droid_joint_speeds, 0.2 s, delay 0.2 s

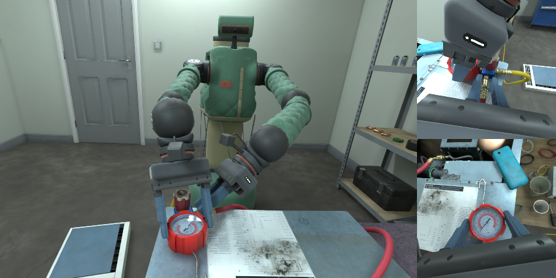R joints 76 10 -37 33 -136 70 -9, 1204 -204 37, 49 18 -85, 34 -94 -1, 75. L joints 81 0 -76 33 -70 48 -66, 1133 -176 29, 34 -72 -60, -94 -23 -25, 21. Torso joints 460. Camera 1543 -184 336, -94 3 -34, 2 100 4

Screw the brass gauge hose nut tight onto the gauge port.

[0.00, 0.00, 0.00, 0.00, 0.00, 0.00, 0.00, 0.41, -0.05, 0.29, -0.22, 0.68, -0.31, -0.57, 0.11, 1.00, 0.001]
